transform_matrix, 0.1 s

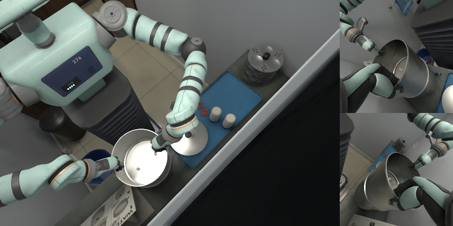R 397 -124 307, 5 -14 -99, 34 93 -11, 0, tips 14 35 104, 20 46 105, 4 46 105. L 463 60 308, 12 8 -99, 32 94 12, 0, tips 13 -33 104, 18 -44 106, 4 -46 105. Base. Camera 611 15 989, -31 20 -93, 68 73 -7
right matrix: -0.939 0.339 0.054 0.397 0.329 0.934 -0.138 -0.124 -0.098 -0.111 -0.989 0.307; gripper: 0.000; thumb: 0.014 0.035 0.104; index: 0.020 0.046 0.105; middle: 0.004 0.046 0.105
left matrix: -0.940 0.318 0.123 0.463 0.329 0.941 0.083 0.060 -0.089 0.119 -0.989 0.308; gripper: 0.000; thumb: 0.013 -0.033 0.104; index: 0.018 -0.044 0.106; middle: 0.004 -0.046 0.105
base: 0.000 0.000 0.000

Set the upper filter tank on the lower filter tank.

right matrix: -0.939 0.339 0.054 0.397 0.329 0.934 -0.140 -0.124 -0.097 -0.114 -0.989 0.300; thumb: 0.015 0.050 0.098; index: 0.017 0.033 0.100; middle: 0.004 0.041 0.102
left matrix: -0.939 0.319 0.126 0.464 0.330 0.940 0.084 0.060 -0.091 0.121 -0.988 0.301; thumb: 0.016 -0.051 0.096; index: 0.016 -0.025 0.097; middle: 0.004 -0.042 0.103
